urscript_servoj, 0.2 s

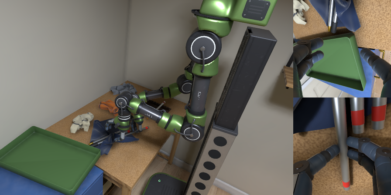R joints -26 6 66 31 -94 54, 380 -15 23, 3 -2 -100, 85 -53 4, 10, tips 0 -12 144, 12 15 146, -12 15 146. L joints 4 -14 117 -11 -111 -25, 419 248 193, 48 -7 -88, -82 33 -47, 59, tips 0 39 145, 12 -38 147, -12 -38 147. Torso joints 816. Base. Camera 36 956 939, 25 -81 -52, -92 -37 13
servoj([-0.4542, 0.1056, 1.1568, 0.5495, -1.6403, 0.9428]) # right
rq_move(235) # right
set_thumb([0.000, -0.012, 0.144]) # right
set_index([0.012, 0.015, 0.146]) # right
set_middle([-0.012, 0.015, 0.146]) # right
servoj([0.0645, -0.2438, 2.0348, -0.1842, -1.9347, -0.4356]) # left
rq_move(135) # left
set_thumb([0.000, 0.039, 0.145]) # left
set_index([0.012, -0.038, 0.147]) # left
set_middle([-0.012, -0.038, 0.147]) # left
set_torso([0.816])
set_base([0.000, 0.000, 0.0000])

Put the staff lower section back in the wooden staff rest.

servoj([-0.4493, 0.0919, 1.1816, 0.5480, -1.6523, 0.9443]) # right
rq_move(255) # right
set_thumb([0.000, 0.004, 0.137]) # right
set_index([0.012, -0.002, 0.140]) # right
set_middle([-0.012, -0.001, 0.140]) # right
rq_move(134) # left
